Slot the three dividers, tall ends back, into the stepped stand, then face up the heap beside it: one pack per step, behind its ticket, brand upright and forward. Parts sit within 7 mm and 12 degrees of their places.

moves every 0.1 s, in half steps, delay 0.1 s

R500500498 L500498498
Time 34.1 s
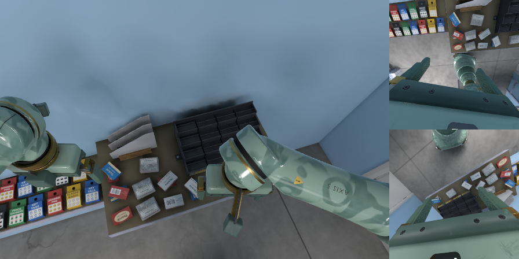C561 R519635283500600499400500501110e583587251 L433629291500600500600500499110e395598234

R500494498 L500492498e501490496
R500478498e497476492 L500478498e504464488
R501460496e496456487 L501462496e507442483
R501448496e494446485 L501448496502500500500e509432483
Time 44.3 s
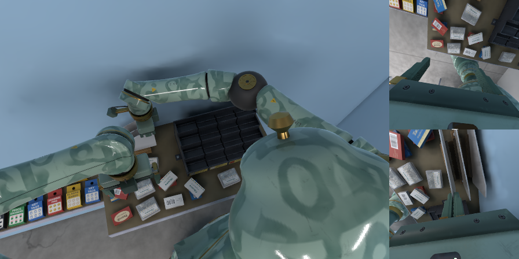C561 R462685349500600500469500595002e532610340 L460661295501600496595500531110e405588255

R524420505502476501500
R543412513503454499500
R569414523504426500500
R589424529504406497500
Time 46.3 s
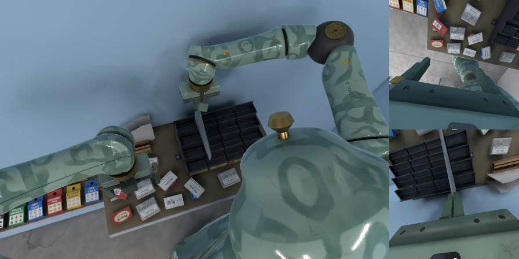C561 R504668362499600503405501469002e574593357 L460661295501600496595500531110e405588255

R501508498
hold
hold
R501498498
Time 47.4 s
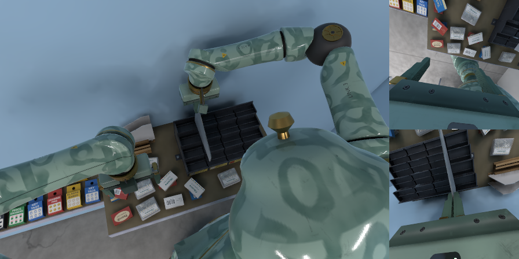C561 R504671362500600503405501469002e573595357 L460661295501600496595500531110e405588255

R498542504
R498540504
R499528502
R502516501
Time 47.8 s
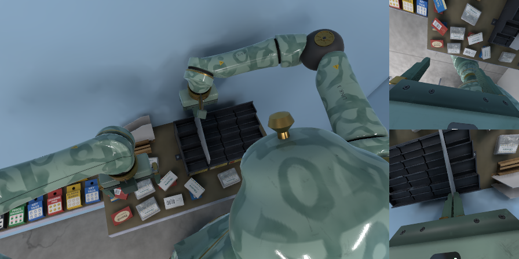C561 R504680363500600503405501469002e572600358 L460661295501600496595500531110e405588255

R500508500
R500502500
hold
hold
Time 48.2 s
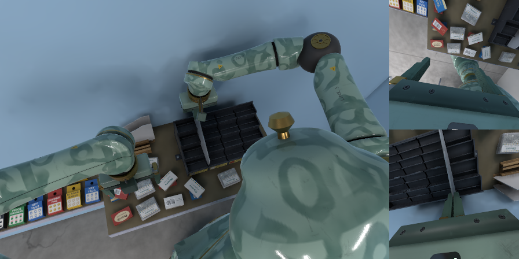C561 R504681363500600503405501469002e572600358 L460661295501600496595500531110e405588255

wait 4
R500508500
R500518500
R500522500
R500520500
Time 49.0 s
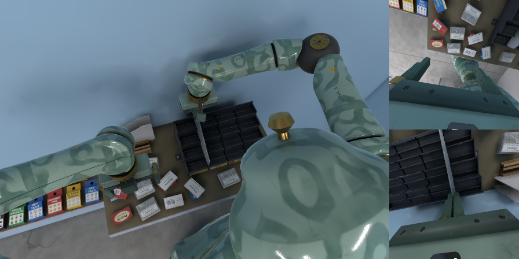C561 R504684363500600502405501469002e571602358 L460661295501600496595500531110e405588255

R500514500
hold
hold
hold
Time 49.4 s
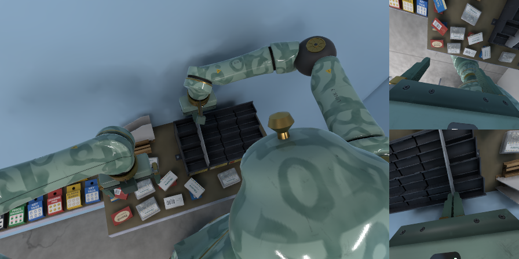C561 R504686363500600502405501469002e571603358 L460661295501600496595500531110e405588255

R502504501
R501508503498500499500
R499516502
R499520502498500499500
R500516500498500499500
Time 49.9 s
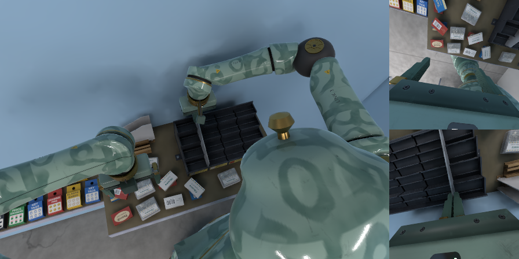C561 R504689363500600501405501469002e570606358 L460661295501600496595500531110e405588255

R500508500
hold
R501500498500500500522
hold
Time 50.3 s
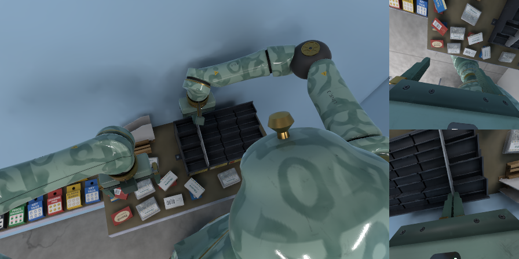C561 R504691364501600500405501469002e570606358 L460661295501600496595500531110e405588255

hold
hold
R500498500
R500486500
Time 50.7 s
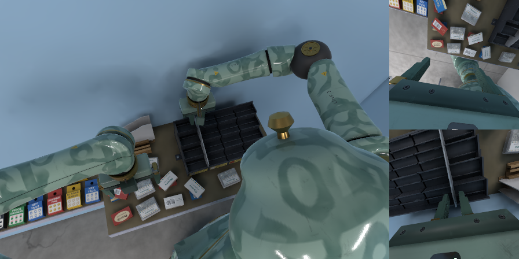C561 R504691364501600500405501469024e570606358 L460661295501600496595500531110e405588255

R500470500
R501450498
R497438496500504500500
R482444491500520500500
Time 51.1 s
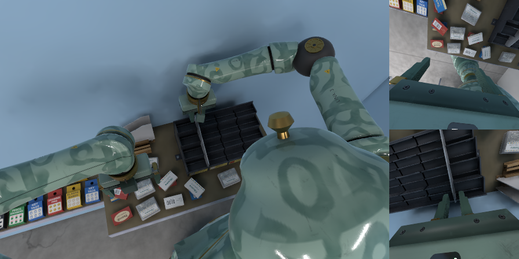C561 R504683364501600500405501470024e571601358 L460661295501600496595500531110e405588255

R462462486499542502496
R436482477499568502500
R416496471502590501500
R403504469502602501500
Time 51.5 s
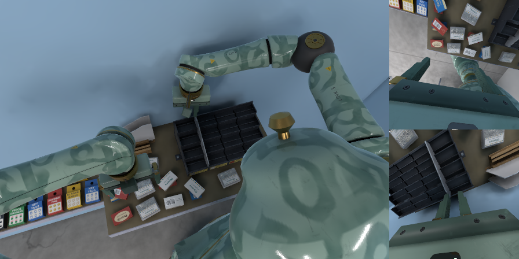C561 R494676360500600500400500507020e560600355 L461661295501600496595500531110e405588255

R398504471501608503500
R397504482502608505500
R399504492504604504500
R413504499504586504500
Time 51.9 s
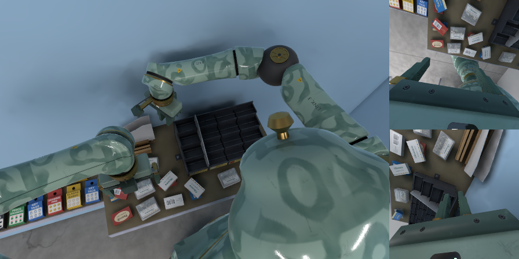C561 R472677356500600502434499575020e540606346 L460661295501600496595500531110e405588255

R434504503503564504500
R462502505503536504500
R485502504503516504500
R496500503
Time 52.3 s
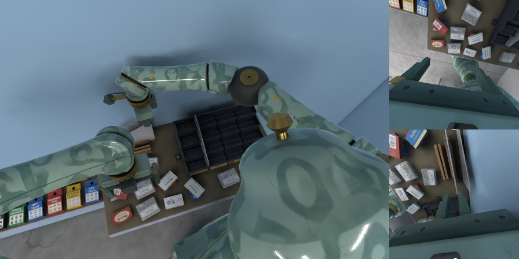C561 R460678356499600504468496595020e530609339 L460661295501600496595500531110e405588255

hold
hold
hold
R501510503500500500503
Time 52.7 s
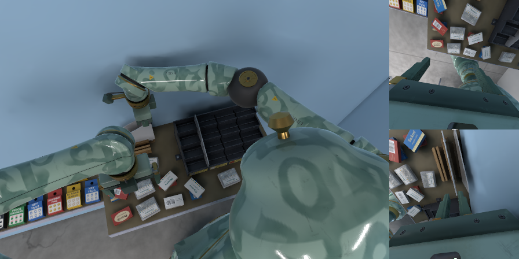C561 R460678356499600504469496595020e530609339 L460661295501600496595500531110e405588255

R502524505
R501542503
R499554502
R500548500
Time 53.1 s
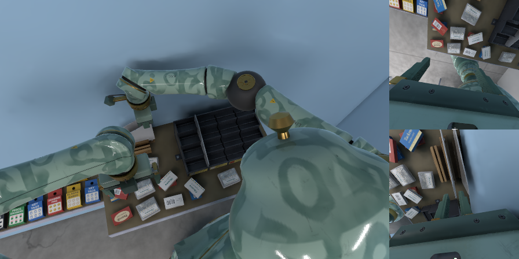C561 R460685357499600504469496595023e529615337 L460661295501600496595500531110e405588255

R503532499
R502516501
R500504500500500500477
hold
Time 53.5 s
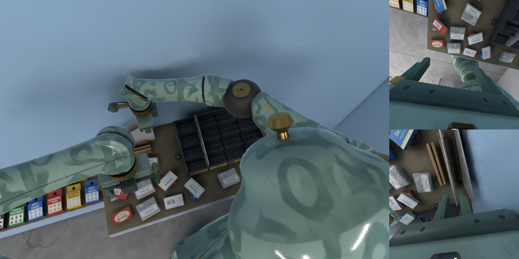C561 R460691357499600504469496595023e528618336 L460661295501600496595500531110e405588255

hold
hold
hold
hold
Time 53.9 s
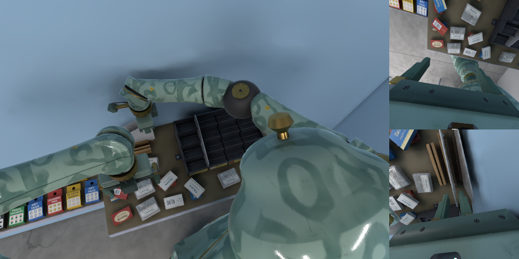C561 R460691357499600504469496595005e528618336 L460661295501600496595500531110e405588255

hold
hold
hold
R502492501
R502484501
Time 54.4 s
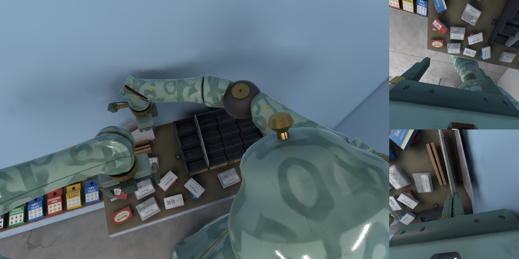C561 R460690357499600504469496595002e529617336 L460661295501600496595500531110e405588255

R500476500
R499466497
R504450491500498500500
R514436485500494500500
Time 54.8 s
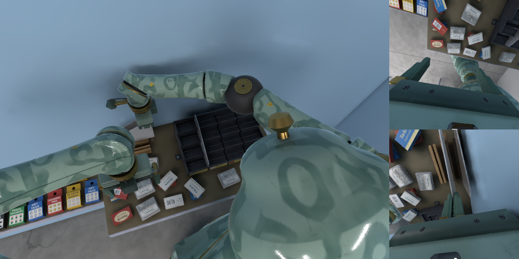C561 R460683356499600504469496595002e530612338 L460661295501600496595500531110e405588255

R542422488498476499500
R571412493498454499500
R606412506499428497500
R634422518500406496500
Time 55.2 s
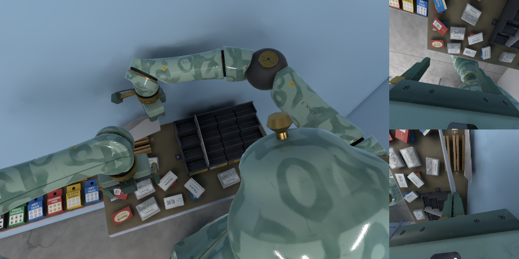C561 R474666355498600504440496580002e546598349 L460661295501600496595500531110e405588254

R648448530501394494500
R651474538501392494500
R645494541501394494500
R639506540501398494500
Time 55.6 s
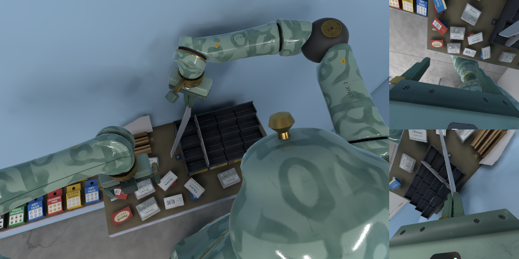C561 R505659362498600503401498516002e576588356 L460661295501600496595500531110e405588254

R611520533500418496500
R580530524500440496500
R545532513499466497500
R518526504499486497500
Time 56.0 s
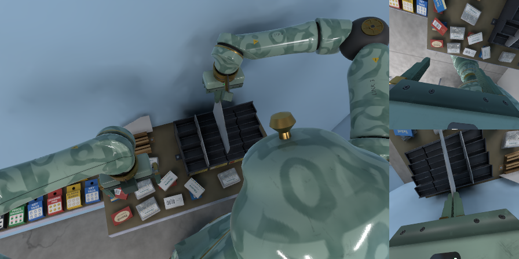C561 R522664368499600502404499470002e592590356 L461661295501600496595500531110e405588254

R504514502
R500504500
hold
hold
R500502500
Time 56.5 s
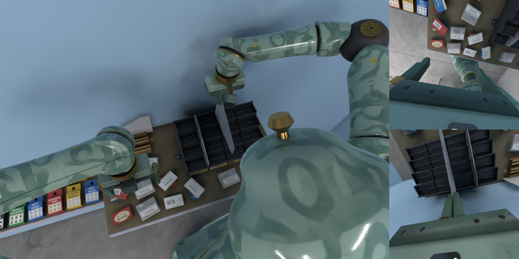C561 R523666368500600502405500469002e592591357 L461661295501600496595500531110e405588255

R500506500
R501510498500502500500
R501512498
R501510498
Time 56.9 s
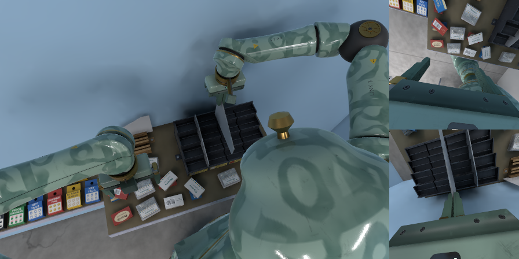C561 R523668368500600502405500470002e592592357 L460661295501600496595500531110e405588255

R500508500
hold
R500510500
hold
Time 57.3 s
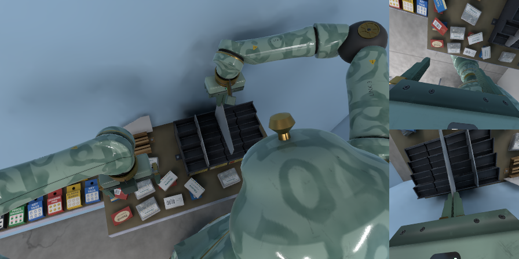C561 R523668368500600502405501470002e592592357 L461661295501600496595500531110e405588255

hold
R501504498
R500500500
R500498500
R500496500
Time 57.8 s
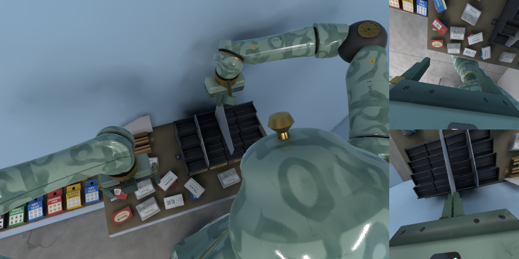C561 R523668368500600502405500470002e592592357 L460661295501600496595500531110e405588255

hold
R499498497
R501504498
R500508500
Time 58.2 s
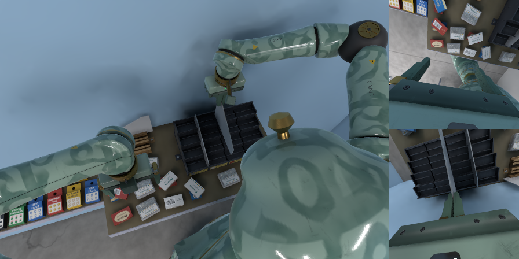C561 R523668368500600502405500470002e592592357 L460661295501600496595500531110e405588254

R500506500502500501500
R500502500
hold
hold
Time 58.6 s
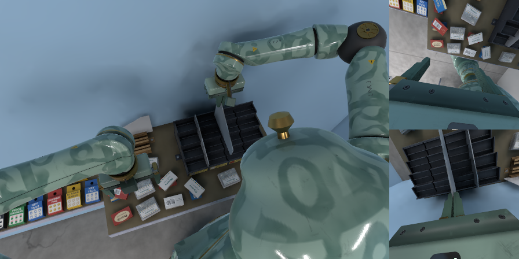C561 R523669368499600503405500470002e592592357 L460661295501600496595500531110e405588255

R500504500
R500512500
R500526500498500499500
R501536503
R501542503
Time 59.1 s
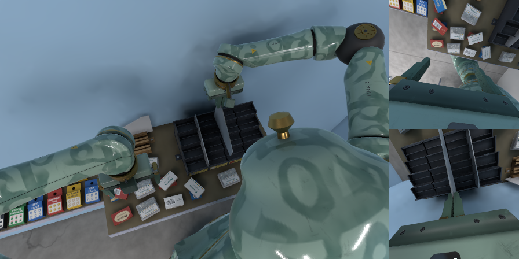C561 R523673368500600502405500470002e591595358 L460661295501600496595500531110e405588255

R499540502
R499530502
R500518500
hold
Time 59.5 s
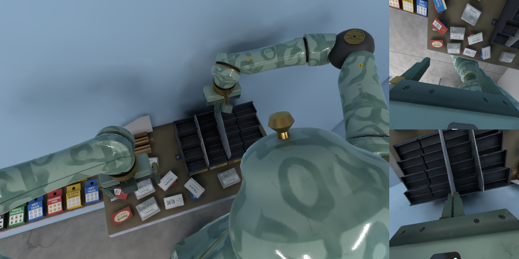C561 R523681369500600502405500470002e589599359 L460661295501600496595500531110e405588255

R500502500
hold
hold
R500508500
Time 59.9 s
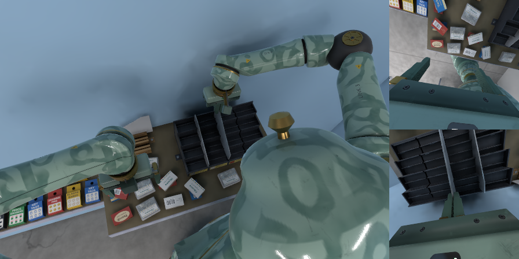C561 R523682369500600502405500470002e589599359 L460661295501600496595500531110e405588255

R500518500498498499500
R500522500
R500520500
R501516498
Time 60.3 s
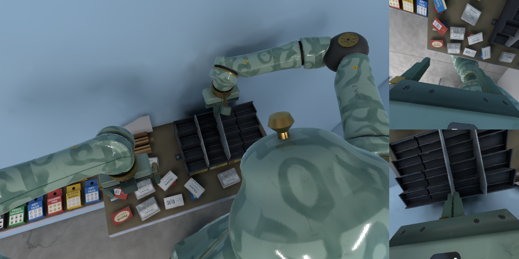C561 R522685369500600500405500469002e588601359 L460661295501600496595500531110e405588255

hold
hold
hold
R500500500505500503500
R500494500
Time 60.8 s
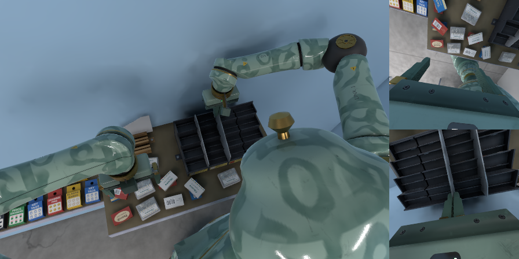C561 R522686369500600500405500469002e588602359 L460661295501600496595500531110e405588255

R500488500507500504500
R501482498508500502500
R501478498506500501500
R501480498504502502500
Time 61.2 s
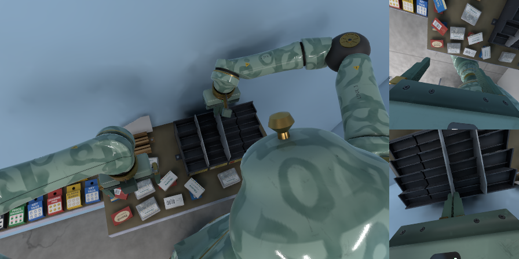C561 R522684369499600505405500469002e590600359 L461661295501600496595500531110e405588254

R501488498
R501494498502500501500
hold
hold
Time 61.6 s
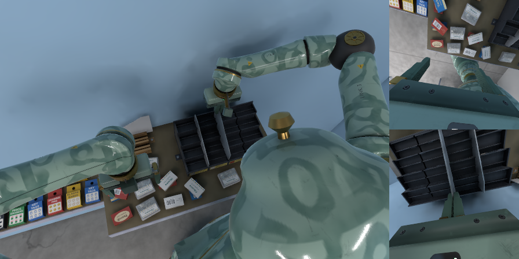C561 R523681369498600507405500469002e591599358 L461661295501600496595500531110e405588255

R499500502
R498500504
R498510504498498499500
R500518504500498500500
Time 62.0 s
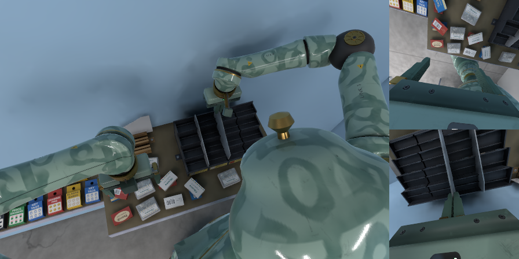C561 R522682369498600506405500469002e590599359 L461661295501600496595500531110e405588255

R501524503
R501522503
R500516500
hold
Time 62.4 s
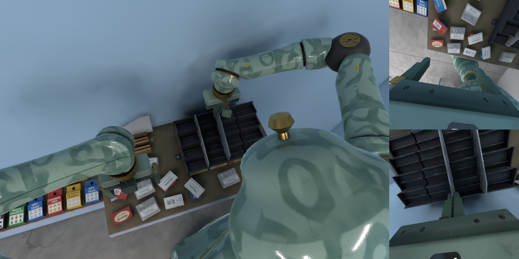C561 R522685370498600505405500469002e589601359 L461661295501600496595500531110e405588255

hold
hold
R504504497
R502500496504500502500
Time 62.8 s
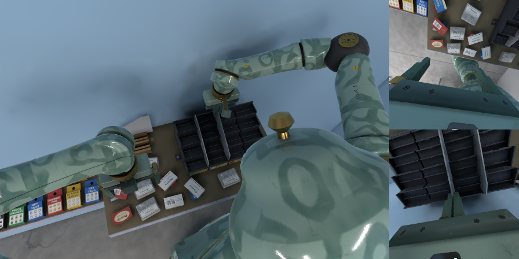C561 R522685370498600505405500469002e589601359 L460661295501600496595500531110e405588255

R503490495506500501500
R503482495508500502500
R503478495505502503500
R501482498504502502500
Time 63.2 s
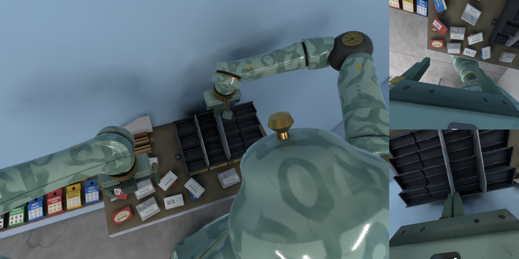C561 R522683369497600509405500469002e591599358 L461661295501600496595500531110e405588254

R501490498
hold
hold
R500498500
hold
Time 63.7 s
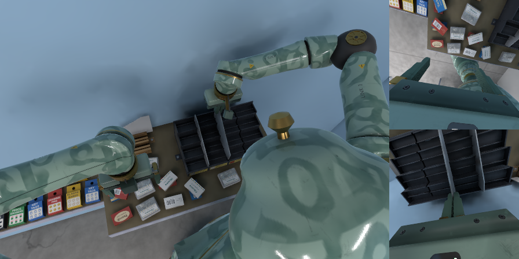C561 R523681369497599510405500470002e591599358 L461661295501600496595500531110e405588254

hold
R498500504
R496500507502498501500
R496508507
R498518508
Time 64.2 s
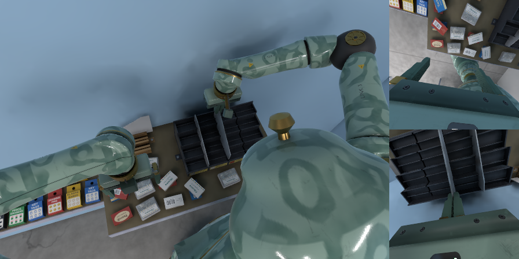C561 R522682369497600509405500469002e590599358 L461661295501600496595500531110e405588255

R498524508
R498524508
R496516507
hold
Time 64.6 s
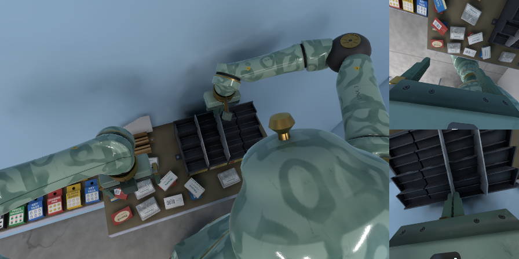C561 R522686369497600508405500469002e590602359 L461661295501600496595500531110e405588254

R499500506
R499500506
hold
R499504506504500500500
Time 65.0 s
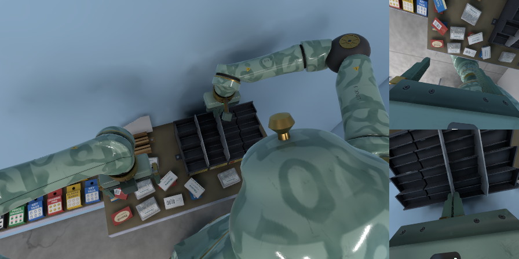C561 R522687369497600508405500469002e590602359 L461661295501600496595500531110e405588255

R498510508
R497518505502500501500
R499520506500500500500
R499516506
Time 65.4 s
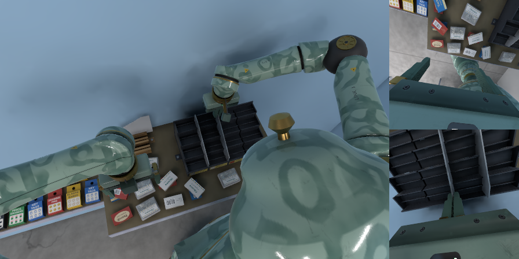C561 R522690369498600507405500469002e588603359 L461661295501600496595500531110e405588255

R500510504
hold
R498502504502500501522
hold
